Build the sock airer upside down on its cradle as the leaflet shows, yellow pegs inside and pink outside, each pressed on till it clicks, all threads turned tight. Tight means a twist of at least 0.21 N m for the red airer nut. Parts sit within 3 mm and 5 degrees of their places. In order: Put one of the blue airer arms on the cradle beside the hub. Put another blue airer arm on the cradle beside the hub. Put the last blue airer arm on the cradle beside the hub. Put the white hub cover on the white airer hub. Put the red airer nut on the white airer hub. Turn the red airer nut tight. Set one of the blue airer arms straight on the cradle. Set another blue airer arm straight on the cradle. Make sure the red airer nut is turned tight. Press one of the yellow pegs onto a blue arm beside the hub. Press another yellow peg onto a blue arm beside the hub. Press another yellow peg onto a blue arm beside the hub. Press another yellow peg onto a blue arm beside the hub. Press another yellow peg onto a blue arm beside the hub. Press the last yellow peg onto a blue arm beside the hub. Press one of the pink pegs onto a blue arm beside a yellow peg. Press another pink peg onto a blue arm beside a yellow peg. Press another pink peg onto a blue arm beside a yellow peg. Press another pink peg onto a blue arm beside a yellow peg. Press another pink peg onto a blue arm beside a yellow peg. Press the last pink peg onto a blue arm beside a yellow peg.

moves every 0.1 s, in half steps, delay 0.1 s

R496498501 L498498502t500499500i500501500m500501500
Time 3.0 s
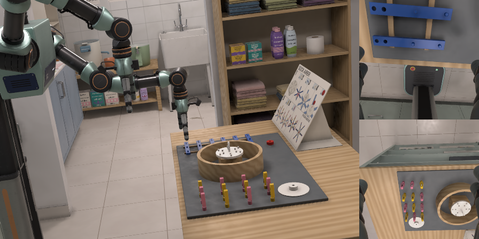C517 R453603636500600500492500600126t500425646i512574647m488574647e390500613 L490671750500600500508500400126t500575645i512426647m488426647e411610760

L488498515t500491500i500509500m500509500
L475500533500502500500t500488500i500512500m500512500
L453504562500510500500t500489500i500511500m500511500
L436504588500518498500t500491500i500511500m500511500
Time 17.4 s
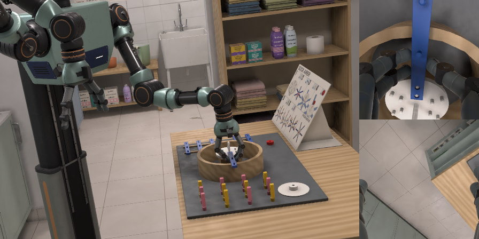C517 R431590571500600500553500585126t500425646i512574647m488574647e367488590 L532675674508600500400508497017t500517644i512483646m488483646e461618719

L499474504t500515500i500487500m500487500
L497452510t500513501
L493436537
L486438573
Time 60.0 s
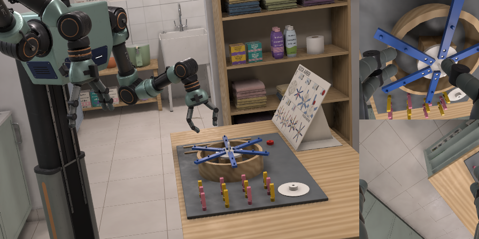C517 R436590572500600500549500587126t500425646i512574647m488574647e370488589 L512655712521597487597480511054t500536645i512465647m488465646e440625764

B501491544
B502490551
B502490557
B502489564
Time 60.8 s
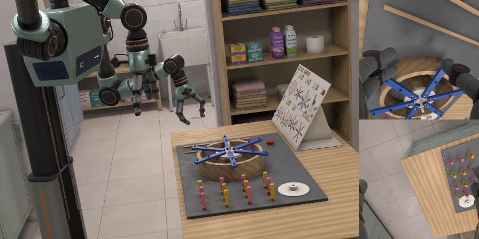C517 R474590586500600500519500598126t500425646i512574647m488574647e404488581 L501655744524597495589480542054t500536645i512465647m488465646e417625769

B503485583
B503484587
B503484589
B503484590
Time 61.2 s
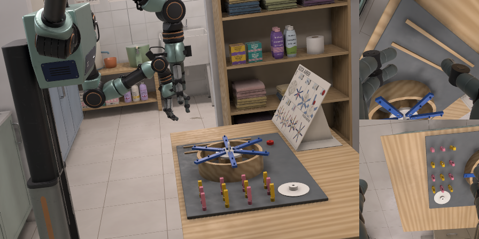C517 R495590601500600500498500600126t500425646i512574647m488574647e431488583 L488655761525597500578480559054t500536645i512465647m488465646e399625768

B503483589
B504483590
B503484586
B503485586
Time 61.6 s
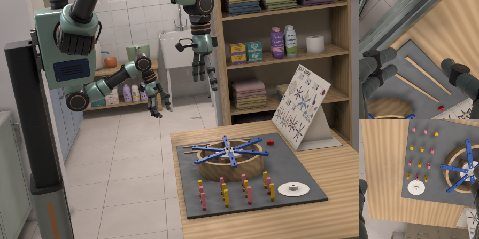C517 R517590629500600500470500595126t500425646i512574647m488574647e458488591 L465655780524597507558480579054t500536645i512465647m488465646e380625763

B503485582
B503486579
B503486576
B503487572
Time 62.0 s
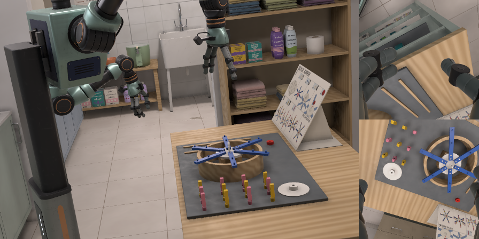C517 R529590655500600500448500586126t500425646i512574647m488574647e481488605 L444655790522597512538480590054t500536645i512465647m488465646e364625753

B502488565
B502489561
B502490554
B502491548
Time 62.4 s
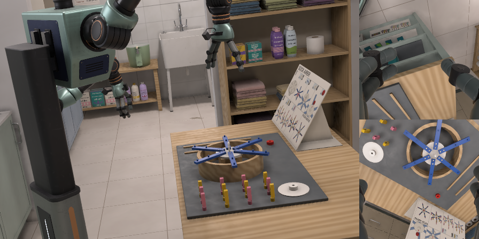C517 R534590677500600500434500575126t500425646i512574647m488574647e496488620 L426655794519597516521480596054t500536645i512465647m488465646e354625743

B501493539
B500494533
B500495525
B500496518
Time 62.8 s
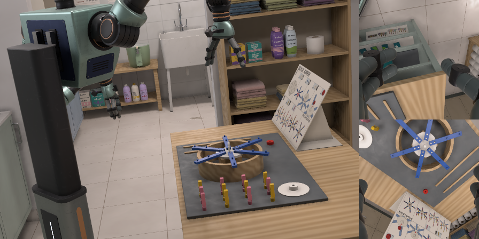C517 R535590689500600500427500568126t500425646i512574647m488574647e504488630 L416655795517597518511480597054t500536645i512465647m488465646e348625736

B501498509
hold
hold
hold
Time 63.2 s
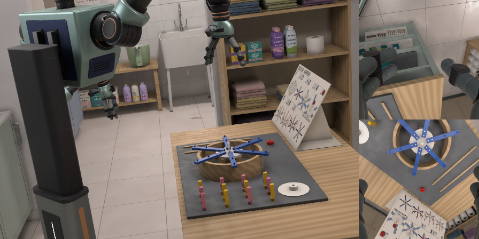C517 R535590693500600500424500565126t500425646i512574647m488574647e507488633 L412655795517597519508480598054t500536645i512465647m488465646e347625734

hold
hold
hold
hold
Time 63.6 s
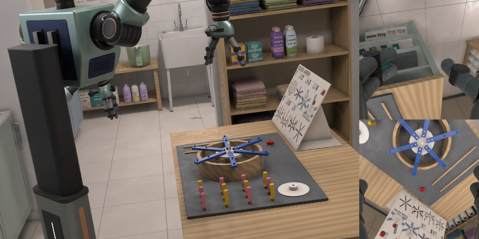C517 R535590693500600500424500565126t500425646i512574647m488574647e507488633 L412655795517597518508480598054t500536645i512465647m488465646e347625734

R496500501502502502500
R491500507505504505500
R488500511507506507500
R484500514509508507500
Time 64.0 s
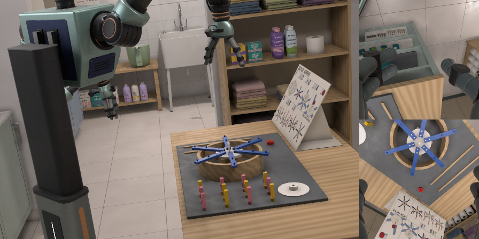C517 R534591694498600502425497567126t500425646i512574647m488574647e507488633 L412655795516597518508480598054t500536645i512465647m488465646e347625734

R483500518513510510500
R481500522517512512500
R478498525518514517500
R478496529520514517500
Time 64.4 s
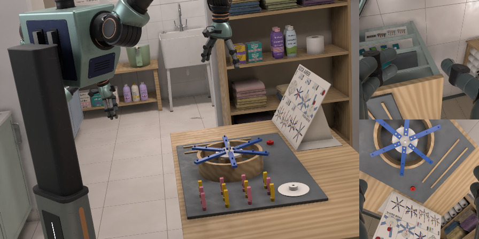C517 R531591699491599512431485571126t500425646i512574647m488574647e508489631 L412655795517597518508480598054t500536645i512465647m488465646e347625734

R479494536522518519500
R479490540523522521500
R480486542525524524500
R484482544527526524500
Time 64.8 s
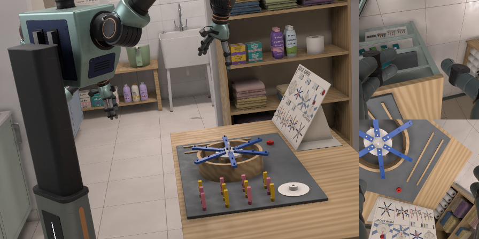C517 R527590707480594529445465576126t500425646i512574647m488574647e510492629 L412655795517597518508480598054t500536645i512465647m488465646e347625734

R488480547529528526500
R492476547529532526500
R500472548531534528500
R506466547530538530500
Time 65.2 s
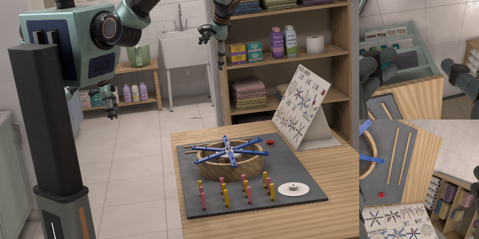C517 R525586716473583549466445576126t500425646i512574647m488574647e513496625 L412655795517597519508480598054t500536645i512465647m488465646e347625734

R514464544530540532500
R523464541530542532500
R533466537528544534500
R542466530525548536500
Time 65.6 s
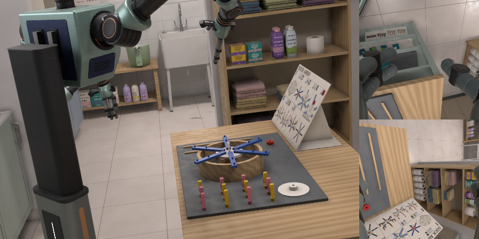C517 R529578728475562574505424565126t500425646i512574647m488574647e516502621 L412655795517597518508480598054t500536645i512465647m488465646e347625734

R551468525525550538500
R556472516525552540500
R562482506521552541500
R567488499518552543500
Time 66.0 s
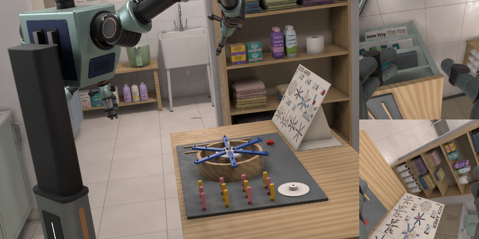C517 R541572733490543590547422542126t500425646i512574647m488574647e519510615 L412655795517597518508480598054t500536645i512465647m488465646e347625734

R572498491514554546500
R573510482511556550500
R572522473509556552500
R572534461507558555500
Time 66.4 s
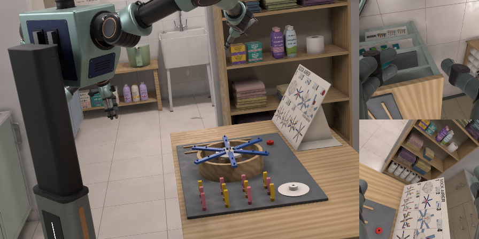C517 R557573731513534593581442510126t500425646i512574647m488574647e520518611 L412655795517597518508480598054t500536645i512465647m488465646e347625734

R567548450502560561500
R560560441495562568500
R545568435491558567500
R527566435486552563500
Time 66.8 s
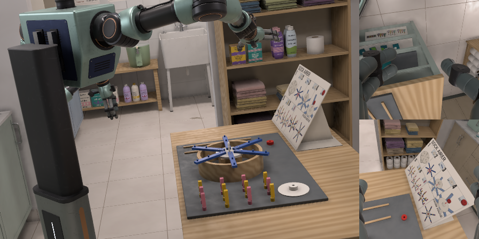C517 R571584721533545583594482472126t500425646i512574647m488574647e521529605 L412655795517597519508480598054t500536645i512465647m488465646e347625734

R510560439484544558500
R504552442483540552500
R498548443482536546500
R496544441480534542500e496548487
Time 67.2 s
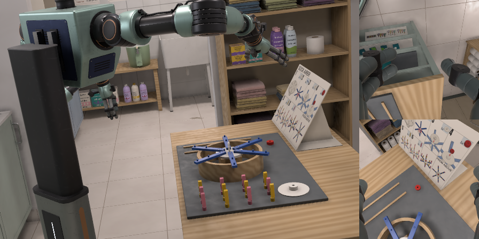C517 R574597708534566567582514444126t500425646i512574647m488574647e520540600 L412655795516597519508480598054t500536645i512465647m488465646e347625734

R496542441481532538500e493562489
R498542439481532534500e496564497
R502546440482534530500e496566499
R506552440480534526500
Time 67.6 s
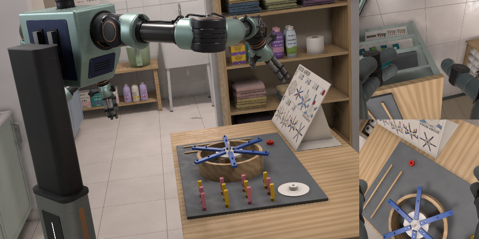C517 R574607696528582550561525425126t500425646i512574647m488574647e519551598 L412655795517597519508480598054t500536645i512465647m488465646e347625734

R509556445481534522500
R508554453483532520500
R506556458483532518500
R503556464484528514500
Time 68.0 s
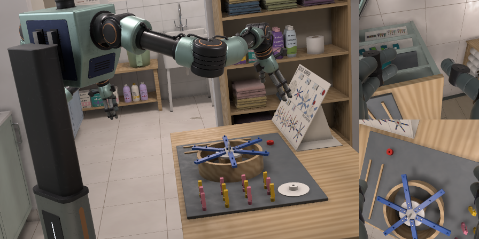C517 R576618687524590536541524412126t500425646i512574647m488574647e517567600 L412655795516597519508480598054t500536645i512465647m488465646e347625734

R498556469484528514500
R491552475484526514500
R487548480486524514500
R482546485486522514500
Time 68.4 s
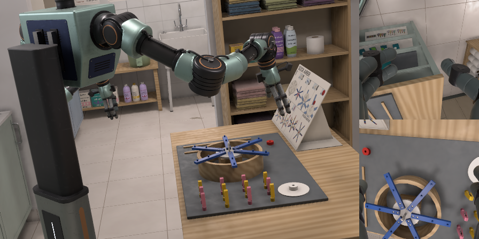C517 R577630680519596521520517404126t500425646i512574647m488574647e515582606 L412655795516597519508480598054t500536645i512465647m488465646e347625734

R479542489486520514500
R477538493486520512500
R476534495486518512500
R476528497488514511500
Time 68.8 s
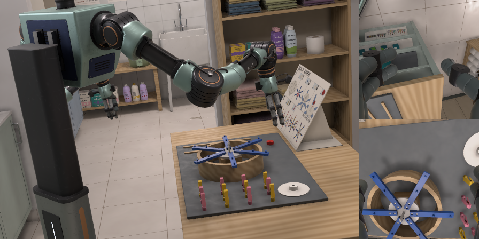C517 R572640677511599508502508400126t500425646i512574647m488574647e512592614 L412655795516597519508480598054t500536645i512465647m488465646e347625734

R476522499488512511500
R478520499491512509500
R480518501491510507500
R482512502493508507500
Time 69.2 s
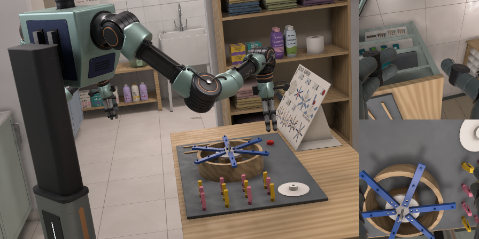C517 R568645677504600501493501400126t500425646i512574647m488574647e511598620 L412655795516597519508480598054t500536645i512465647m488465646e347625734

R484508502495506505500
R488506500496504503500
R490504501
hold
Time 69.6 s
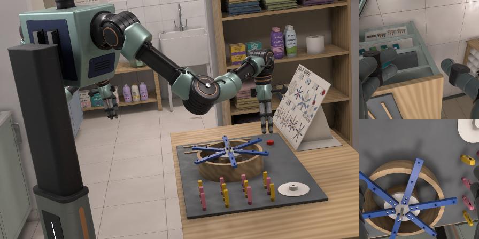C517 R566648677500600497489497401126t500425646i512574647m488574647e509600623 L412655795516597519508480598054t500536645i512465647m488465646e347625734

hold
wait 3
R496496497
hold
hold
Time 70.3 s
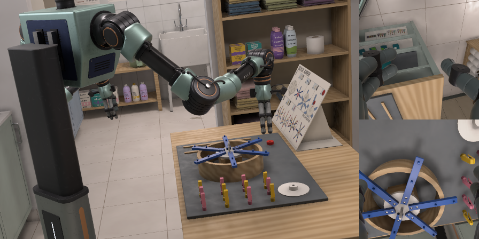C517 R565648677500600497489497401126t500425646i512574647m488574647e509601624 L412655795516597519508480598054t500536645i512465647m488465646e347625734

hold
R499500492t500508500i500492500m500492500
R502502484500502502500t500512500i500488500m500488500
R506506473t500511500i500489500m500489500
R511510463500504500500t500509499i500490499m500490499
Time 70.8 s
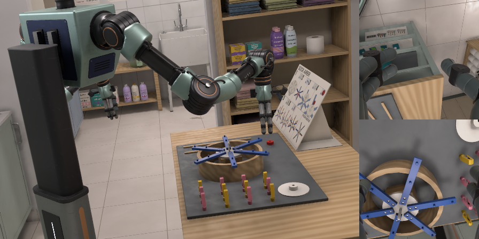C517 R565648676500600497489496401118t500432646i512567647m488567647e509600622 L412655795517597518508480598054t500536645i512465647m488465646e347625734

R514514453500508498500t500507500i500489500m500489500
R517518446500512500500t500506500i500489500m500489500
R518522438500512500500t500506500i500488500m500488500
R518522438500512500500t500507500i500489500m500489500
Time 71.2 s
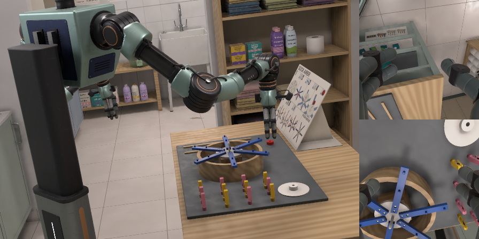C517 R568651669499600496485496401097t500441646i512555647m488555647e510596616 L412655795517597519508480598054t500536645i512465647m488465646e347625734

R518524438500514500500t500507500i500489500m500489500
R520524438500516500500t500508500i500488500m500488500
R518528440500514498500t500508500i500489500m500489500
R518532442500514498500t500509500i500495500m500495500
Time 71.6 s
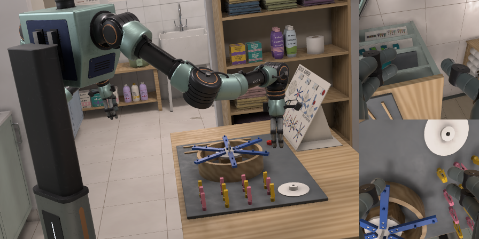C517 R573657654498600496474496403074t500450646i512541647m488541647e510591609 L412655795516597519508480598054t500536645i512465647m488465646e347625734

R515536446500514500500t500509500i500496500m500496500
R515542450500514500500t500509500
R512550457500514500500t500502499i500496499m500496499
R511554465500514500500t500512498i500488498m500488498
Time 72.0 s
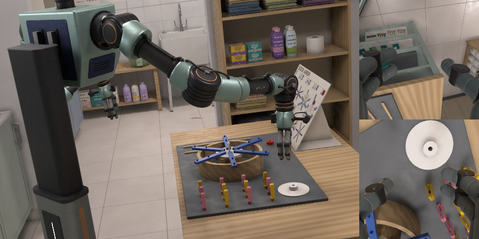C517 R577665643498600497465496407057t500460646i512534647m488534647e510590607 L412655795517597519508480598054t500536645i512465647m488465646e347625734

R507552475500512498500t500501500i500499500m500499500
R502552482498510498500t500511498i500494499m500494499
R499544490498506498500t500499501i500506501m500506501
R499538494500504500500
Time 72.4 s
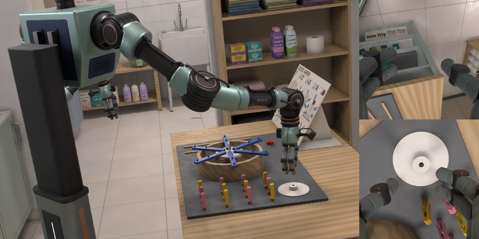C517 R579676637498600497457496410045t500466645i512529646m488529646e509594611 L412655795516597519508480598054t500536645i512465647m488465646e347625734

R499530496i500505501m500505501
R496524497
R498516500
R498508500
